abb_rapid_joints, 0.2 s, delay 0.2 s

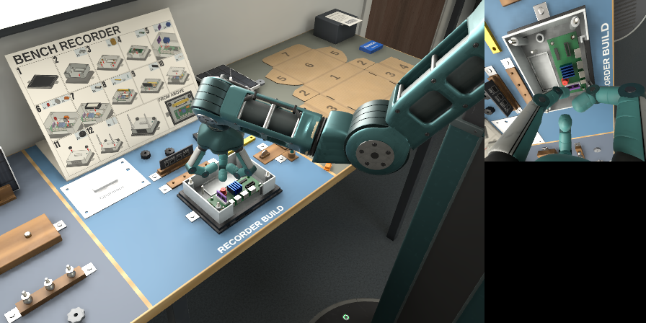R joints 65 22 76 -38 -86 -109, 207 -432 876, 0 0 -100, 74 68 0, 10, tips 0 0 152, 17 10 113, -17 10 113. Torso joints 773. Base. Camera 646 69 1486, -54 -54 -65, -71 70 1
MoveAbsJ [65.0,22.1,76.2,-38.0,-85.6,-109.0], vmax, fine, tool0;
g_MoveTo 10.2;
Set_thumb [0.0,0.2,152.3];
Set_index [17.4,10.0,112.9];
Set_middle [-17.2,9.9,112.5];
Set_torso [773.0];
Set_base [0.0,0.0,0.0];

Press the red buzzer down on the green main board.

MoveAbsJ [58.6,19.6,74.6,-50.6,-83.9,-100.6], vmax, fine, tool0;
Set_thumb [0.0,0.0,152.5];
Set_index [17.6,10.0,112.7];
Set_middle [-17.4,9.9,112.4];
Set_base [-0.2,0.0,0.0];
